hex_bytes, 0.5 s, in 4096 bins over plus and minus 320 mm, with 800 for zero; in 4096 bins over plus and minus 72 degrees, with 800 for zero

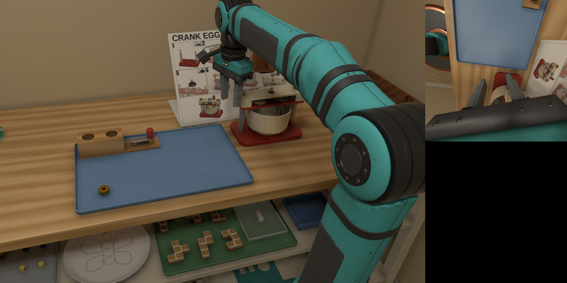R 65 484 915, 1 100 0, -61 0 79, 42. Camera 662, 2 57 82, 100 -3 0

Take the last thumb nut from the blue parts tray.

B368A99138047FA4E59D9
